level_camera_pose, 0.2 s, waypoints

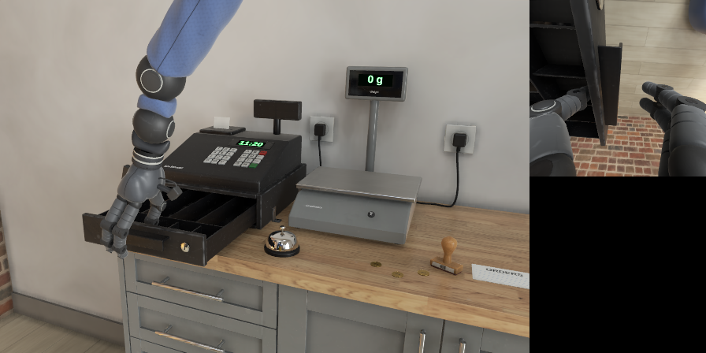R -279 379 885, -26 95 15, -40 4 -91, 80, tips 0 -53 177, 15 50 178, -15 50 178. Camera 446, 0 26 96, 100 -1 0
R430595471474595515460504409080t500500500i500500500m500500500

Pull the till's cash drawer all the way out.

R427595464474596514460503408078t500503500m500501500
